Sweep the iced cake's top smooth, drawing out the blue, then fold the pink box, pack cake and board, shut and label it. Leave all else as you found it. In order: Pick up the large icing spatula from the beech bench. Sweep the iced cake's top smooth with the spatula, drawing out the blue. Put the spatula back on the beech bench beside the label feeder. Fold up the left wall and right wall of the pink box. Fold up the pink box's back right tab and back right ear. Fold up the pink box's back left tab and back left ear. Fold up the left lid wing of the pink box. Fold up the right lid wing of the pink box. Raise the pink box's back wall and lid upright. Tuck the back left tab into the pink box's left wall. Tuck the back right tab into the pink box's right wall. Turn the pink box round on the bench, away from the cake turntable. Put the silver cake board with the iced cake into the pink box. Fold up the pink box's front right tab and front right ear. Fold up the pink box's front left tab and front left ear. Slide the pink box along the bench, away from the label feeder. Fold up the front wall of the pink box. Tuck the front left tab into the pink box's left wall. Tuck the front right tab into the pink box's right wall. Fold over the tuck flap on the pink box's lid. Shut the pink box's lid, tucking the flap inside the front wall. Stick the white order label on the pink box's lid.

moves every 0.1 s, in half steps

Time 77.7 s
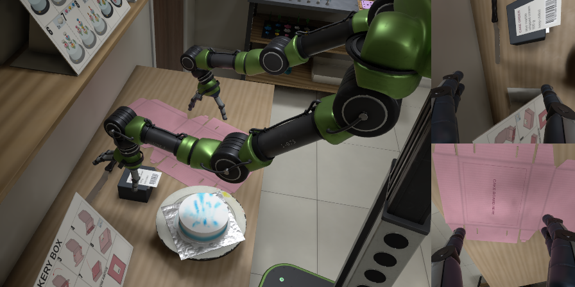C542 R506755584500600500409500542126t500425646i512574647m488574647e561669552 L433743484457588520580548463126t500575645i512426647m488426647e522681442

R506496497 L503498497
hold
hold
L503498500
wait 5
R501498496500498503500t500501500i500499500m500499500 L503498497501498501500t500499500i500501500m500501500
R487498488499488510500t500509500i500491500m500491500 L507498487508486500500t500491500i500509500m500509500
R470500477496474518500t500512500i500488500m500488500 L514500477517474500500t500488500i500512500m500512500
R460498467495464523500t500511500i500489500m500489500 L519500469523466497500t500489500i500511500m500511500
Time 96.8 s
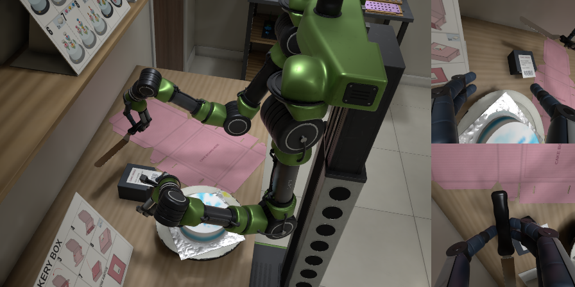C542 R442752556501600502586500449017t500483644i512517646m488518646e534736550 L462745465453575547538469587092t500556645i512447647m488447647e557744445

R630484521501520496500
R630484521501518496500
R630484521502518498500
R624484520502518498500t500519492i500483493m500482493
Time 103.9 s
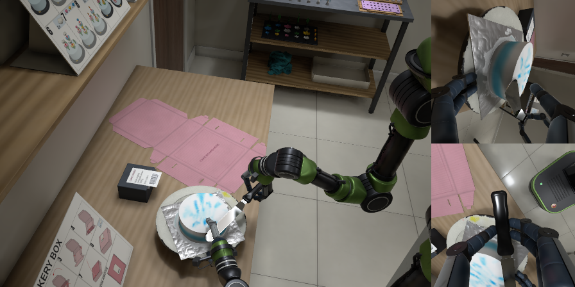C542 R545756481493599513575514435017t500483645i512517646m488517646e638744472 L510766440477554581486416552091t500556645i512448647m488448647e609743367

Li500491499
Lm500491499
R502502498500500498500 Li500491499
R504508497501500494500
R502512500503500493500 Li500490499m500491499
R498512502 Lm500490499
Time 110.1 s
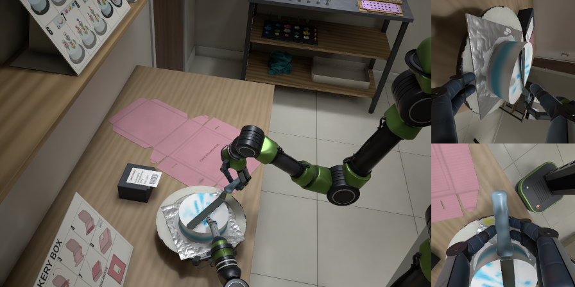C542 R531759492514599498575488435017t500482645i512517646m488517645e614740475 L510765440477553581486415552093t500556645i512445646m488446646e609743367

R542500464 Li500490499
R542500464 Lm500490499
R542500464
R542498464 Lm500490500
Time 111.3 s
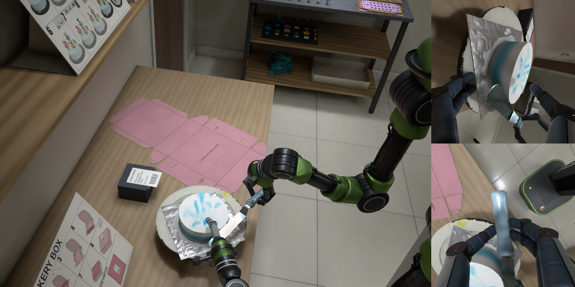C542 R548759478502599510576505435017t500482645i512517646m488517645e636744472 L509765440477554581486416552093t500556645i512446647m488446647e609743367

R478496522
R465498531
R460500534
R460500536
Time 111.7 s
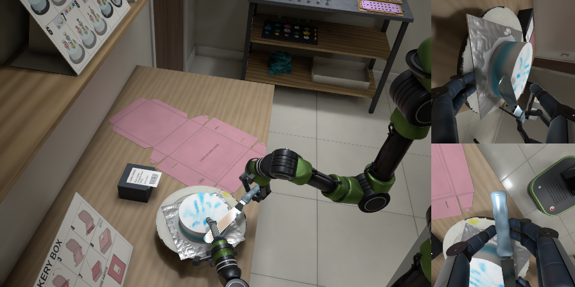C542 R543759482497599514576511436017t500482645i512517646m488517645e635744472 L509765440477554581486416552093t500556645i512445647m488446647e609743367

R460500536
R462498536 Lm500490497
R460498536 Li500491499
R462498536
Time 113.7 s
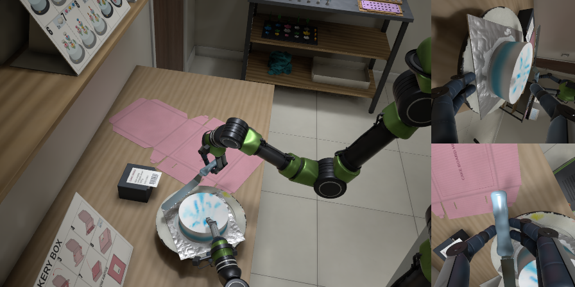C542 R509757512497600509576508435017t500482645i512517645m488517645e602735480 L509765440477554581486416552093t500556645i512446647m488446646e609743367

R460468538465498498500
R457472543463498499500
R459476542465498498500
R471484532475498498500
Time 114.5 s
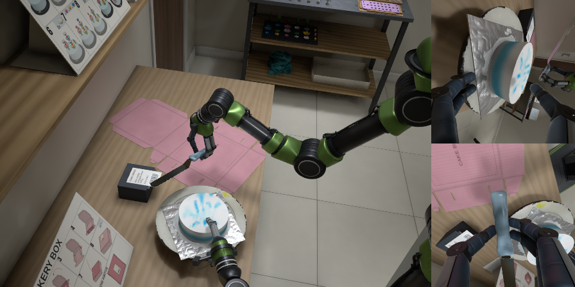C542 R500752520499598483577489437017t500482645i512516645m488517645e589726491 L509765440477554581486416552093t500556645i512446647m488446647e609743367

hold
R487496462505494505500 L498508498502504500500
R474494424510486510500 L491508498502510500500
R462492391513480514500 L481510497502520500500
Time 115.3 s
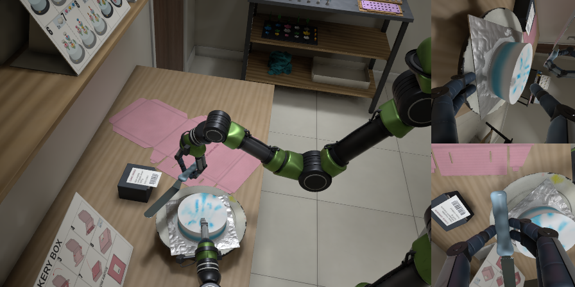C542 R489750493490599494587506451017t500482645i512516645m488517645e590729480 L503765439495554584498416554092t500556645i512446647m488446646e593739369

R458492384513478514500 L464510501502538500500
R458492384515478516500 L472508501502530498500m500490499
R458492384515478516500 L482508501502522498500
R458492382515478516500
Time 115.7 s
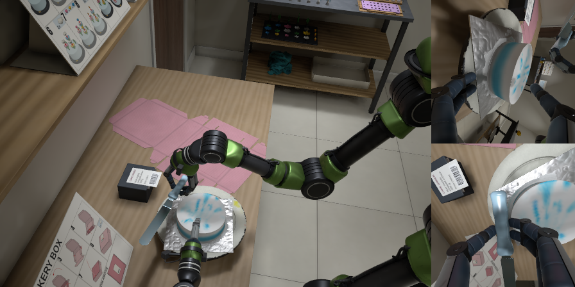C542 R482749474482598501591517463017t500482645i512516645m488517645e589728471 L498765439510553584506415553092t500556645i512447647m488446647e576732371

R461490389513480514500 L500506502500506500500
R473492420508486511500 L504496501i500490498
L504482499t500495500i500499499m500499499
L501454484t500487497i500510498m500510498
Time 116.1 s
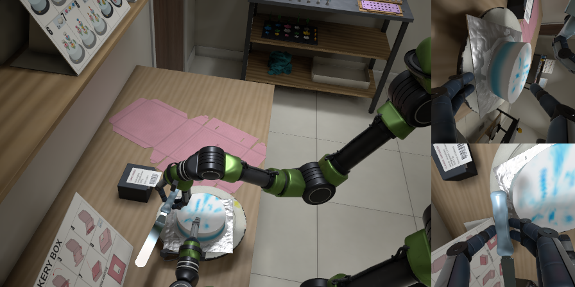C542 R477748461477597504593523471017t500482645i512516645m488517645e587727465 L498764439511553584507415553093t500553645i512443646m488443646e574731371

L500424467t500487496i500513500m500512500
L504406455491498506500t500486490i500514496m500514496
L512404445480498514500t500486486i500515487m500514488
L529418438471496520500i500514485m500514485
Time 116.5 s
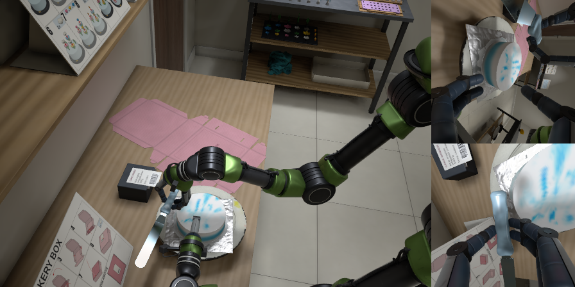C542 R477748461476597504593524471017t500482645i512516645m488517645e588727465 L498749431507559580510420559055t500535634i512464639m488463639e578733368

L550440432466496523500t500496493i500507491m500510488
L568468428464494523500t500499497i500503495m500503494
Rt500520492m500484494 L581488430462494523500t500498499m500500499
L587504433462494523500t500499500m500501500
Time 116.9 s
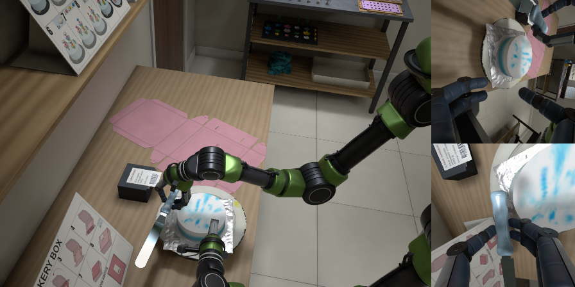C542 R477748461476597504593524471017t500482645i512516645m488517645e588727465 L508745419495575566518436575045t500531629i512469631m488469631e589738366

L592510434462496523500m500501500
L592514434462496523500m500501500
L592516434462496523500
L592516436462496523500
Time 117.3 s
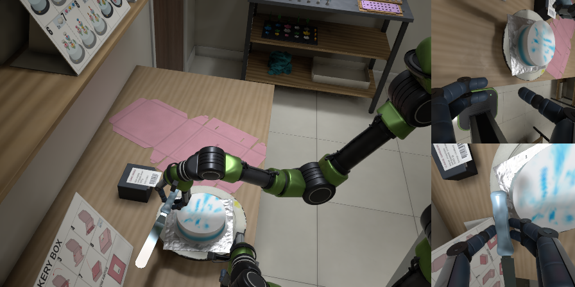C542 R477748461476597504593524471017t500482645i512516645m488517646e587727465 L523747407482586547523457587045t500531629i512469631m488470631e606743364

L592516436462496523500
L592516436462494523500
L586516439463494521500
L563510456472496515500
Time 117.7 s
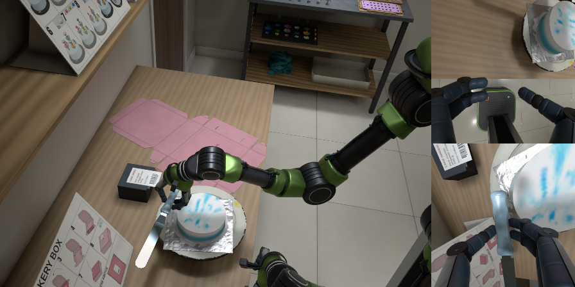C542 R477748461476597504593524471017t500482645i512516645m488517646e587727465 L538750396469591528524479595045t500531629i512469630m488470631e625744364

hold
hold
hold
hold
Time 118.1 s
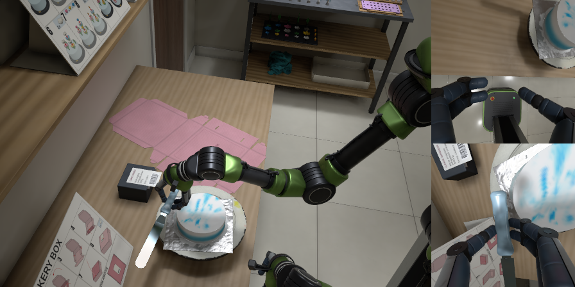C542 R477748461476597504593524471017t500482645i512516645m488517646e587727465 L540751394467591523524484596045t500531629i512469630m488470631e630743364

hold
hold
hold
R504496501
hold
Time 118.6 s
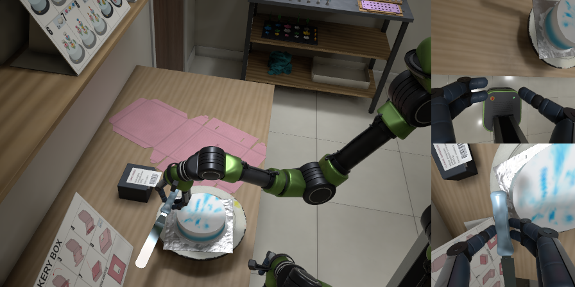C542 R477748461476597504593524471017t500482645i512516645m488517646e587727465 L540751395467591523524484596045t500531629i512469630m488470631e630743364

hold
hold
B501499500
B506494500
B513488500
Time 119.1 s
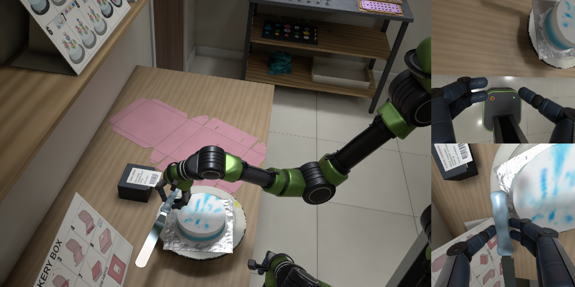C542 R477747462476597504593524471017t500482645i512516645m488517646e587727466 L539751395467591524524484596045t500531629i512469630m488470631e630743365

R499502504500500500500 B519482500
B525476500
R499502506 B531470500
B536466501
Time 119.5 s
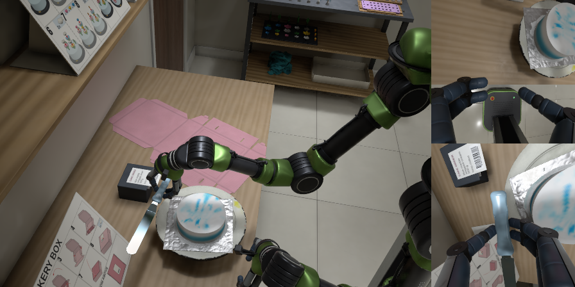C542 R468748474476597504593524471017t500482645i512516645m488517646e578727478 L531751407467591523524484596045t500531629i512469630m488470631e621743377

B540462501
B544459500
B547456500
B549454500
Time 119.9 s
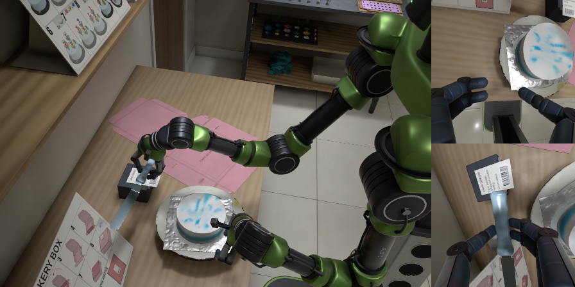C542 R453748494476597504593524472017t500482645i512516645m488517646e563727499 L515751428467591523524484596045t500531629i512469630m488470631e605743398

B550452501
B550452501
B549453500
B548455500
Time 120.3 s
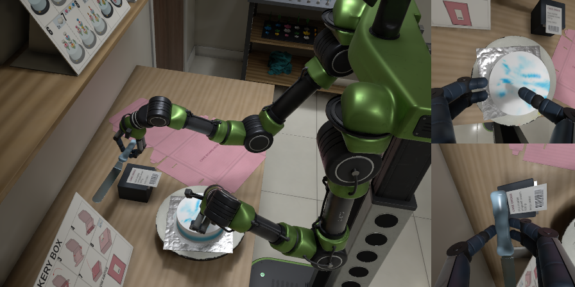C542 R435748519476597504593524472017t500482645i512516645m488517646e545727523 L497751453467592523524484596045t500531629i512469630m488470631e588743422

B546457500
B543459500
B539463500
B534468501
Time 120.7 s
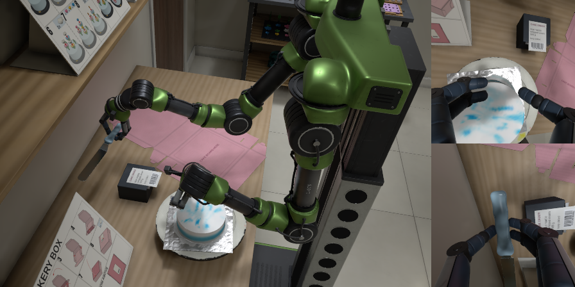C542 R419748540476597504593524472017t500482645i512516645m488517646e529727544 L482751474467592523524484596045t500531629i512469630m488470631e573743443

B529473501
B523478500
B517483500
B510490500
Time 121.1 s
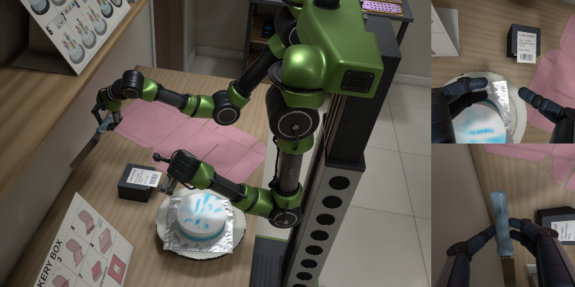C542 R410748552477597504593524472017t500482645i512516645m488517646e521727556 L473751485467592523523484596045t500531629i512469630m488470631e564743455

B504496500
hold
hold
hold
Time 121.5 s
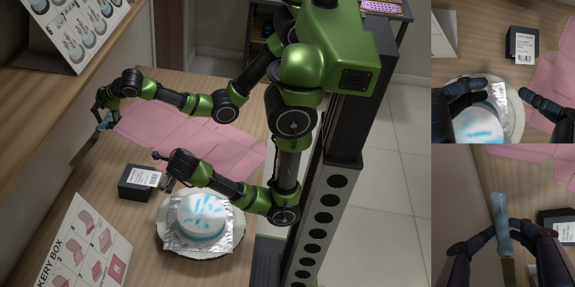C542 R410748552476597504593524472017t500482645i512516645m488517646e520727557 L473751486467591523523484596045t500531629i512469630m488470631e563743456

L500500502
hold
hold
hold
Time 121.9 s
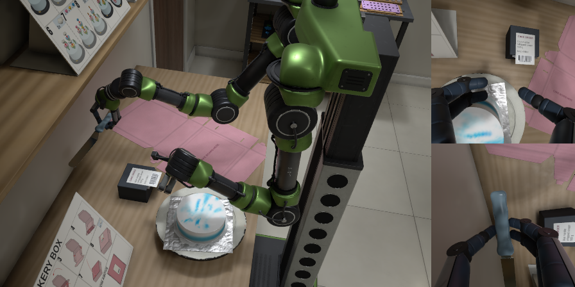C542 R409748553476597504593524472017t500482645i512516645m488517646e520727557 L473751486467592523523484596045t500531629i512469630m488470631e563743456

hold
R506540497499500494500
R507584495498500486500
R509618494496500480500
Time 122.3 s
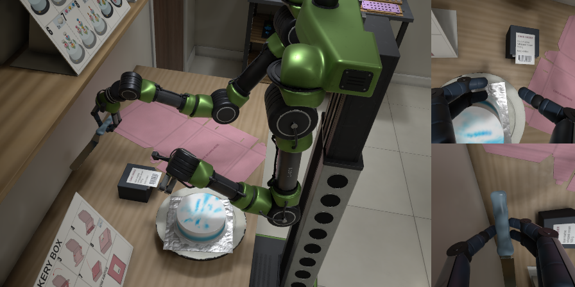C542 R410753552479598503594521472017t500482645i512516645m488517646e520727557 L473751486467591523523484596045t500531629i512469630m488470631e563743456

R509626494496500478500
R509628494496500478500
R509630494496500480500
R508630497495502483500
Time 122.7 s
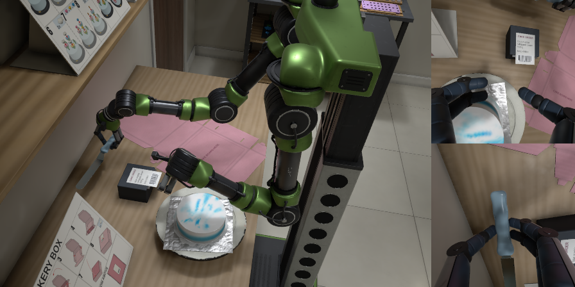C542 R411775551492600501596508471017t500482645i512516645m488517646e518726557 L473751486467592523523484596045t500531629i512469630m488470631e563743456

R504624499495502485500
R504604499496500489500
R502576500
R504550499
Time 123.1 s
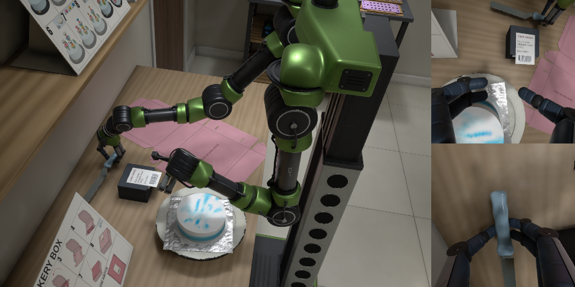C542 R412794551500600499596499471017t500482645i512516645m488517646e513722557 L473751486467592523523484596045t500531629i512469630m488470631e563743456

R502528502
R504514501
hold
hold
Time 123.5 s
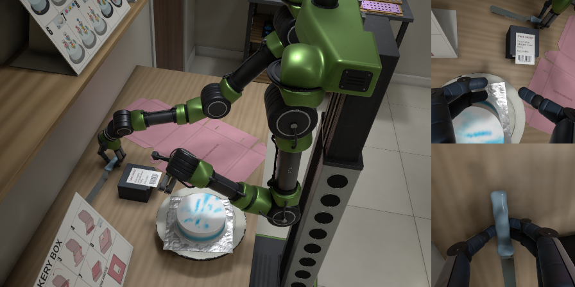C542 R412798551500600499596500471017t500482645i512516645m488517646e512721557 L473751486467591523523484596045t500531629i512469630m488470631e563743456

hold
Rt500510496i500492497m500492497
Rt500499500i500499500m500499500
Rt500498500i500501500m500501500
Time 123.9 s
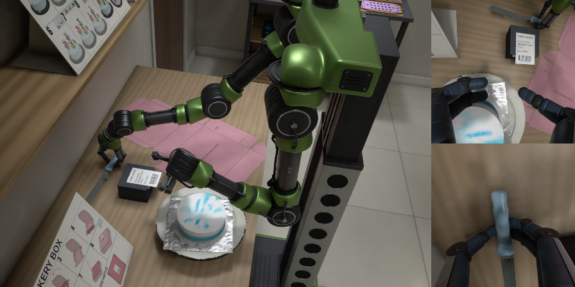C542 R412798551500600499596500471019t500481645i512518646m488518646e512721557 L473751486467591523523484596045t500531629i512469630m488470631e563743456

Rt500497500i500502500m500502500
Rt500496500i500503500m500503500
Rt500490500i500508500m500508500
Rt500489500i500509500m500509500
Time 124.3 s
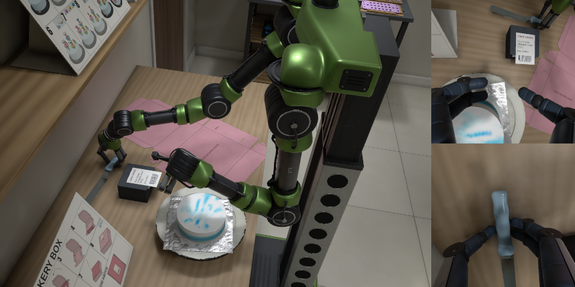C542 R412798551500600499596500471029t500477645i512522646m488523646e512721557 L473751486467592523523484596045t500531629i512469630m488470631e563743456

Rt500488501m500506501
Rt500491501i500504501
hold
R502488500t500498500
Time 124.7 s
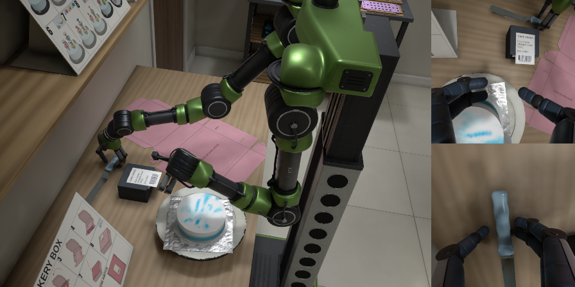C542 R412798551500600499596500471043t500467646i512528647m488527647e512721557 L473751486467591523523484596045t500531629i512469630m488470631e563743456

R502464500t500505499i500497499m500498499
R500432500t500511498i500494498m500494498
R502398502t500514497i500491498m500491498
R504402501t500499501i500501501m500502501
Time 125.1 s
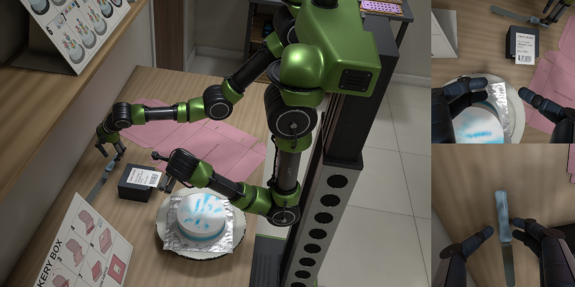C542 R412787551500600499596500471027t500478643i512522645m488521645e514723557 L473751486467592523523484596045t500531629i512469630m488470631e563743456

R504432501t500495501i500505501m500505501
Rt500493502m500507501
hold
R500496500
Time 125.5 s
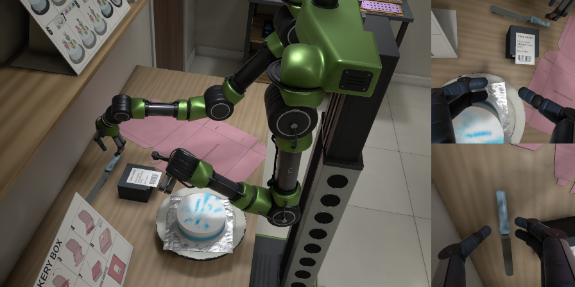C542 R412781551500600499596500471040t500471645i512528646m488528646e515724557 L473751486467592523523484596045t500531629i512469630m488470631e563743456

hold
hold
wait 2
R500498500
hold
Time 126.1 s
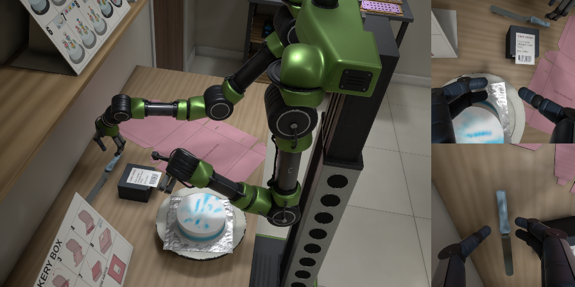C542 R412781551500600499596500471040t500471645i512528646m488528646e515723557 L473751486467592523523484596045t500531629i512469630m488470631e563743456

hold
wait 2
Rt500494502i500506502m500507502
Rt500482504i500518504m500518504
Rt500466503i500534503m500534503
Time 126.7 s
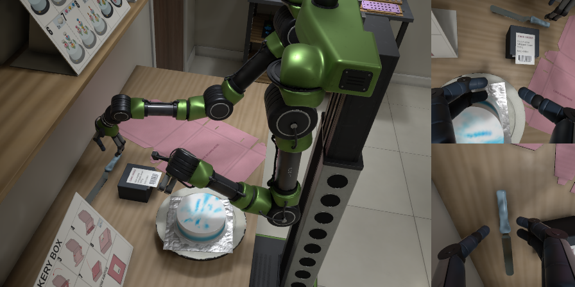C542 R412781551500600499596500471052t500465647i512534648m488534648e515723557 L473751486467592523523484596045t500531629i512469630m488470631e563743456

Rt500460498i500536499m500536499
hold
Ri500517496m500517496
hold
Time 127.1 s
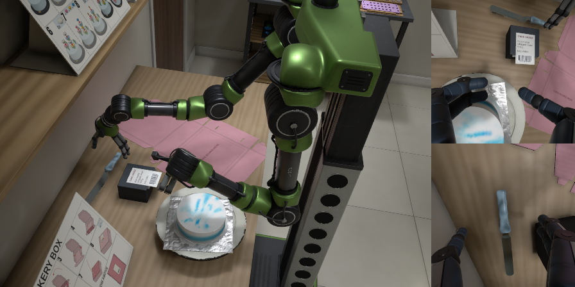C542 R412781551500600499596500471125t500427646i512569648m488569648e515723557 L473751486467592523523484596045t500531629i512469630m488470631e563743456

hold
R502460502t500504500i500496500m500497500
R502422502t500512500i500488500m500488500
R500390500t500512500i500488500
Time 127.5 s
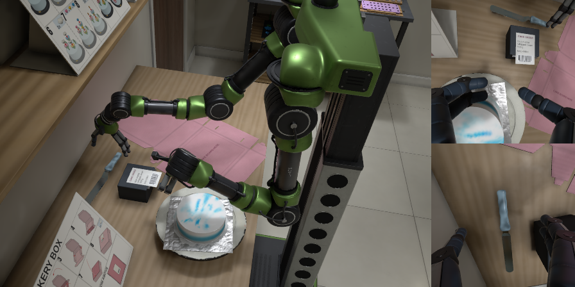C542 R412776551500600499596500471121t500430646i512568647m488569647e515723557 L473751486467592523523484596045t500531629i512469630m488470631e563743456

R502382500t500511499i500489499m500490499
R502380500t500511499i500489499m500490499
R502386500t500511500i500489500m500489500
R502420502t500512500i500488500m500488500
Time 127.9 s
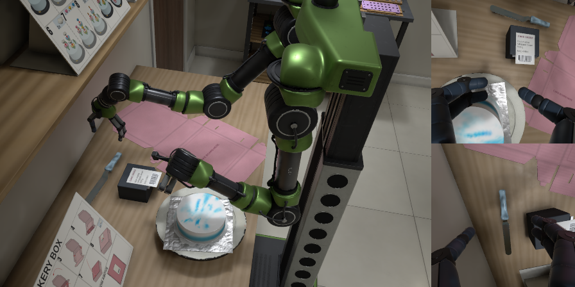C542 R412756551499600499596500471092t500445645i512554646m488555647e512721557 L473751486467592523523484596045t500531629i512469630m488470631e563743456

R504456501t500513497i500487496m500488498
Rt500512493i500488492m500488494
Rt500513487i500487486m500488488
Rt500512487i500489488m500487486
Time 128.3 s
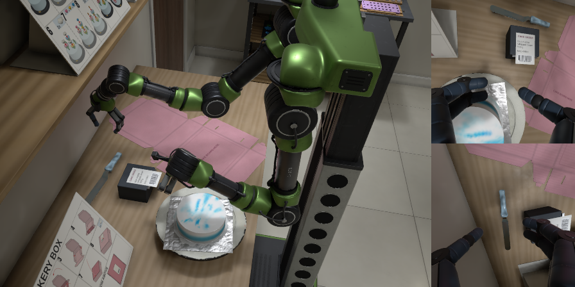C542 R412751551500600499596500471061t500460639i512538639m488539641e511720557 L473751486467592523523484596045t500531629i512469630m488470631e563743456

Rt500505499i500497500m500497499
Rt500502496i500498496m500498496
R502500500500502500500t500502499i500499499m500499499
R504500499498504500500t500509494i500493495m500492495
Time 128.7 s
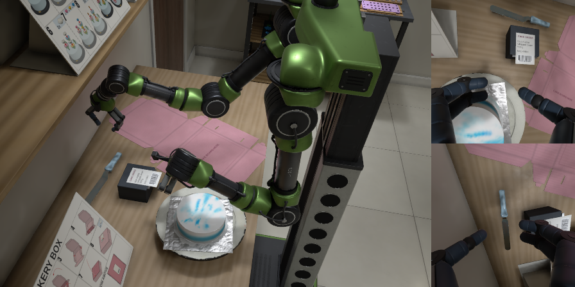C542 R412751551500600499596500471049t500466633i512532633m488533634e511720557 L473751486467592523523484596045t500531629i512469630m488470631e563743456

R505502495494508501500t500502497i500499498m500497496
R507504493488512502500t500503498i500498499m500498499
R510506490482516501500t500497499i500502499m500501498
R512506488476520502500t500498500
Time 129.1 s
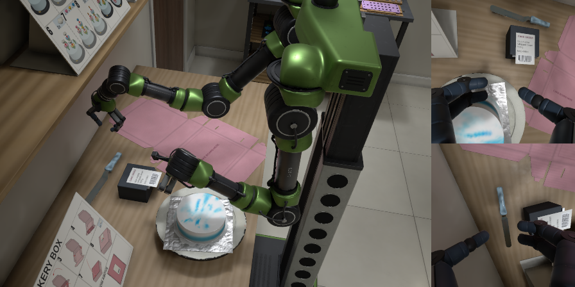C542 R412752549499600494594499465042t500470630i512529631m488529631e512721557 L473751486467592523523484596045t500531629i512469630m488470631e563743456

R514506485472526503500m500501499
R515506481468530502500
R515504481462536503500
R514502477458540502500
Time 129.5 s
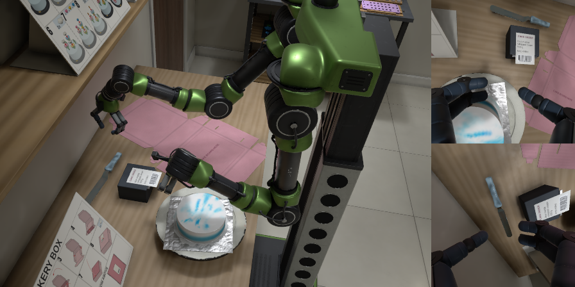C542 R414753546495597476587492451045t500469630i512531630m488530630e514723559 L473751486467592523523484596045t500531629i512469630m488470631e563743456

R514498477454544502500
R514496477449548501500
R513490481447552499500
R513486483443556498500
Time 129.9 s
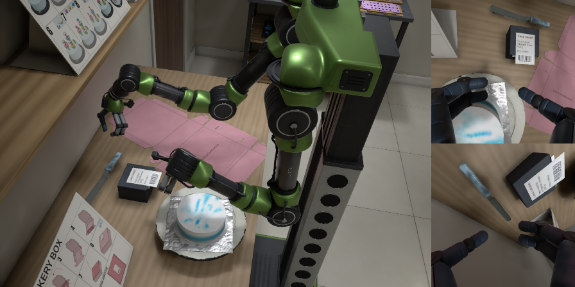C542 R416752542485587453571476434045t500469630i512531630m488530630e519727561 L473751486467592523523484596045t500531629i512469630m488470631e563743456

R512482486440560497500
R511478492438564495500
R510472498435568491500
R511470506433570490500
